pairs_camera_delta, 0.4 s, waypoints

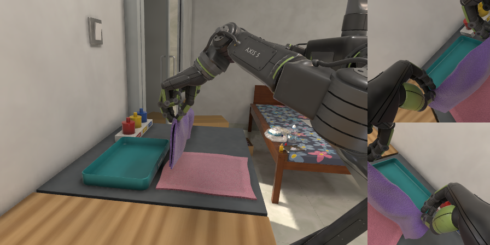R 2 -61 801, -15 94 29, -99 -13 -11, 0, tips 18 41 123, 24 55 125, 7 54 125, -10 43 56, -22 42 51. L -21 -13 633, -15 95 29, 93 24 -29, 0, tips 16 -42 123, 23 -57 125, 6 -55 124, -10 -43 56, -22 -42 51. Base. Camera 346, 2 -96 -28

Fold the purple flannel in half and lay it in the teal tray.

R: position x=-12 y=-1 z=+1 rotation rx=+0.0 ry=-0.8 rz=+0.9 thumb thumb_x=+0 thumb_y=+16 thumb_z=-7 index index_x=-3 index_y=-12 index_z=-5 middle middle_x=-1 middle_y=-9 middle_z=-4 ring ring_x=+0 ring_y=+0 ring_z=+0 little little_x=+1 little_y=+0 little_z=+0 | L: position x=-12 y=-1 z=+2 rotation rx=+0.4 ry=-0.2 rz=+0.9 thumb thumb_x=+1 thumb_y=-17 thumb_z=-7 index index_x=-2 index_y=+10 index_z=-4 middle middle_x=-1 middle_y=+8 middle_z=-3 ring ring_x=+0 ring_y=+0 ring_z=+0 little little_x=+0 little_y=+0 little_z=+0 | base forward=+0 left=+0 turn_left=+0.0
